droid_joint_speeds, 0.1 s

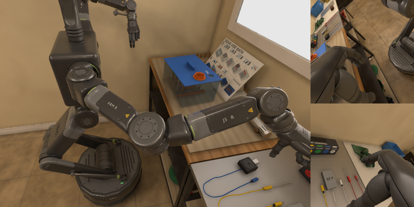R joints 91 61 -66 59 41 -71 46, 592 -648 295, 17 -19 -97, 62 -74 26, 96, tips 15 -11 123, 23 103 125, 7 104 125, -10 40 66, -22 39 59. L joints 6 124 -12 110 -20 73 84, 298 355 268, 0 0 -100, 9 100 0, 68, tips 15 -5 124, 24 -88 125, 6 -89 126, -10 -40 66, -22 -39 60. Torso joints 283. Base. Camera 118 -770 719, 23 71 -66, 96 -28 4

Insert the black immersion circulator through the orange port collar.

[0.00, -0.01, 0.00, -0.01, 0.00, 0.00, 0.00, 0.00, 0.000, 0.000, 0.000, 0.000, 0.000, 0.000, 0.000, 0.000, 0.000, 0.000, 0.000, 0.000, 0.000, 0.000, 0.000, -0.01, 0.00, 0.01, -0.01, 0.00, 0.00, 0.00, 0.29, 0.000, 0.000, 0.000, 0.000, 0.000, 0.000, 0.000, 0.000, 0.000, 0.000, 0.000, 0.000, 0.000, 0.000, 0.000, 0.000, -0.052, -0.129, 0.63]
